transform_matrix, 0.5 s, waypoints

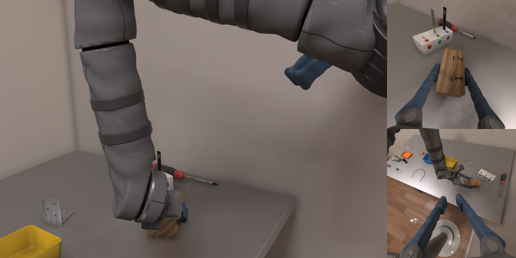R 241 317 344, -12 69 -71, 98 17 0, 24. L 348 560 29, 82 0 -57, 1 -100 0, 59. Camera -380 412 431, 95 12 -28, 12 -99 0
right matrix: -0.121 0.985 -0.125 0.241 0.703 0.174 0.689 0.317 0.701 -0.005 -0.714 0.344; gripper: 0.024
left matrix: 0.573 0.008 0.820 0.348 0.008 -1.000 0.005 0.560 0.820 0.004 -0.573 0.029; gripper: 0.059

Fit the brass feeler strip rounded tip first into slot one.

right matrix: -0.121 0.985 -0.125 0.241 0.703 0.174 0.689 0.317 0.700 -0.004 -0.714 0.344
left matrix: 0.573 0.008 0.819 0.346 0.009 -1.000 0.003 0.560 0.819 0.006 -0.573 0.031; gripper: 0.096
